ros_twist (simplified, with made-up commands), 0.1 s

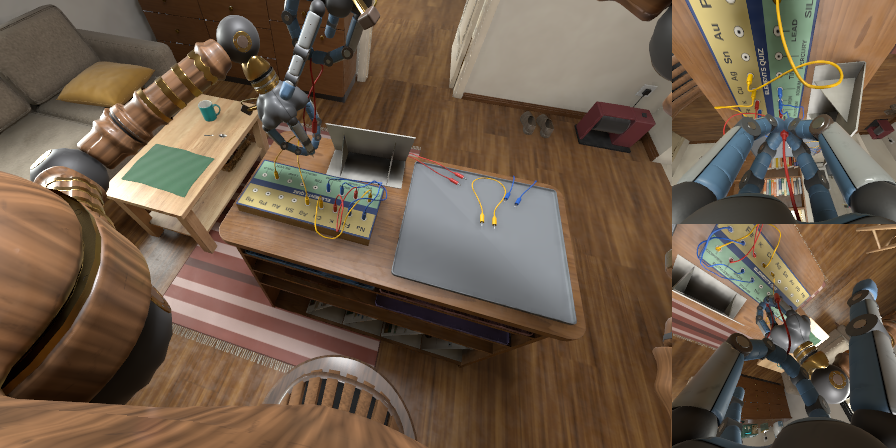R 629 247 446, 0 36 -93, -1 93 36, 0, tips 0 -9 165, 124 0 174, 0 6 166, -116 0 177. L 648 282 200, 5 -43 -90, 72 64 -27, 5, tips 0 12 178, 11 0 179, 1 -13 178, -15 0 178. Base. Camera 105 25 722, 52 17 -83, 31 -95 0

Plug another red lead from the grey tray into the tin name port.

right_twist: {linear: {x: 0.013, y: -0.085, z: -0.224}, angular: {x: 0.33, y: 0.01, z: 0.02}}
right_gripper: {position: 0.000}
right_thumb: {thumb_x: 0.000, thumb_y: 0.000, thumb_z: 0.000}
right_index: {index_x: 0.000, index_y: 0.000, index_z: 0.000}
right_middle: {middle_x: 0.000, middle_y: 0.000, middle_z: 0.000}
right_ring: {ring_x: 0.000, ring_y: 0.000, ring_z: 0.000}
left_twist: {linear: {x: -0.011, y: -0.012, z: -0.171}, angular: {x: 0.28, y: 0.13, z: 0.02}}
left_gripper: {position: 0.000}
left_thumb: {thumb_x: 0.000, thumb_y: 0.000, thumb_z: 0.000}
left_index: {index_x: 0.000, index_y: 0.000, index_z: 0.000}
left_middle: {middle_x: 0.000, middle_y: 0.000, middle_z: 0.000}
left_ring: {ring_x: 0.000, ring_y: 0.000, ring_z: 0.000}
cmd_vel: {linear: {x: 0.000, y: 0.000}, angular: {z: 0.00}}
